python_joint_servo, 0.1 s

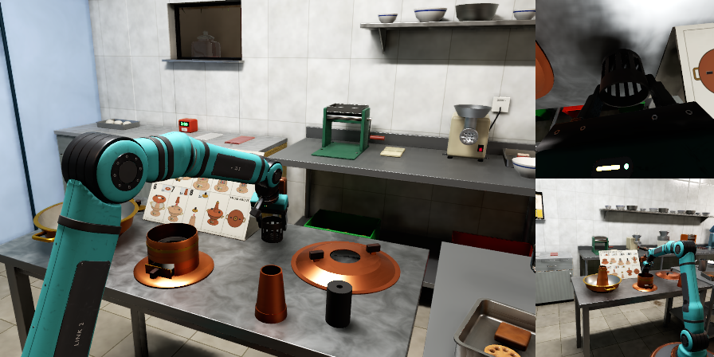R joints -16 18 91 9 49 -21, 872 254 47, 34 21 -92, -54 84 0, 71. Camera 14 -687 591, 64 72 -29, 75 -66 0
arm.servo_j([-0.275, 0.316, 1.584, 0.149, 0.850, -0.372])
arm.gripper.move(0.071)

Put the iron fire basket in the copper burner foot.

arm.servo_j([-0.275, 0.313, 1.579, 0.146, 0.855, -0.366])
arm.gripper.move(0.061)
